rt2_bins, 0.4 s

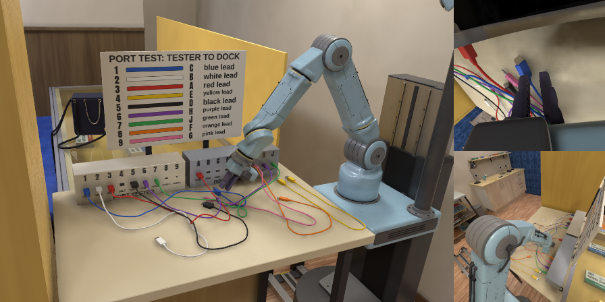R 586 -37 32, 50 -10 -86, -86 -3 -50, 13. Base. Camera 1057 973 599, -39 -84 -38, -91 41 5

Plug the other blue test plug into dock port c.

0 135 131 132 115 181 145 211 128 128 128
